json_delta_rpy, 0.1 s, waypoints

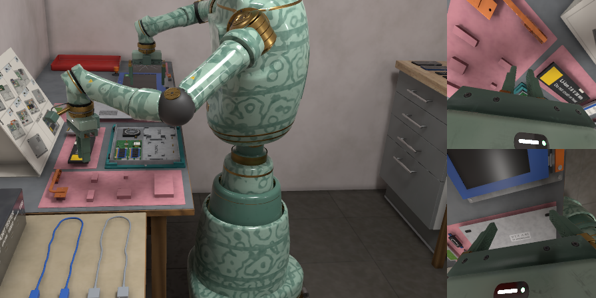R 349 -365 891, -1 -1 -100, -100 1 1, 110. L 522 268 863, -1 0 -100, 44 -90 0, 22. Base. Camera 343 1557 1446, -15 -91 -40, -99 14 5

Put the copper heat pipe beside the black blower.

{"right": {"position": {"x": 0.2, "y": -0.6, "z": 0.1}, "rotation": {"roll": 0.0, "pitch": -0.7, "yaw": -0.1}}, "left": {"position": {"x": 25.6, "y": 63.0, "z": -0.9}, "rotation": {"roll": 0.0, "pitch": -0.3, "yaw": -13.3}}, "base": {"forward": -0.2, "left": 0.4, "turn_left": 0.0}}
